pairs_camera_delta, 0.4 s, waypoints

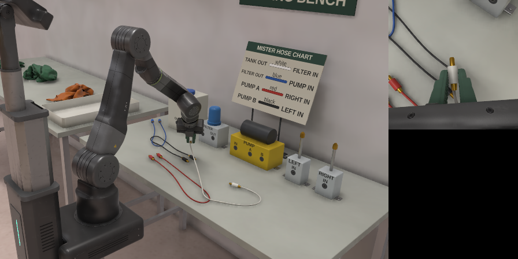R -15 45 1753, 2 63 78, 100 6 -7, 14. Base. Camera 774, 3 -93 -36

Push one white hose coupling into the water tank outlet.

position x=-75 y=-49 z=+124 rotation rx=-0.5 ry=+19.2 rz=+7.5 grip=-14 | base forward=+0 left=+0 turn_left=+0.0
